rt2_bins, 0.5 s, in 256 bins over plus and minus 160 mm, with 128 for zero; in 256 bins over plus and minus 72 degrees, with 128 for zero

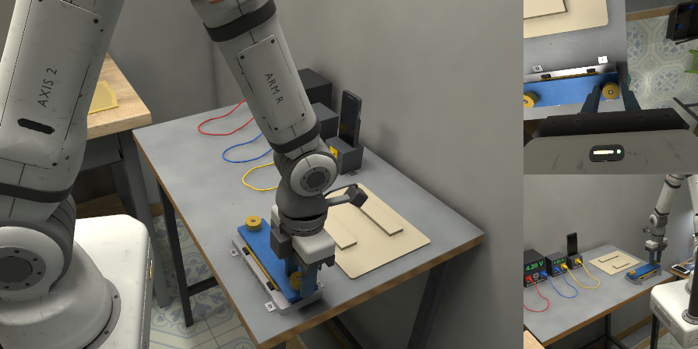R 411 40 53, 0 0 -100, 29 -96 0, 39. Camera 288 -419 598, 11 81 -58, 99 -15 -2

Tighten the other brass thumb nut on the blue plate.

0 128 128 128 128 128 190 165
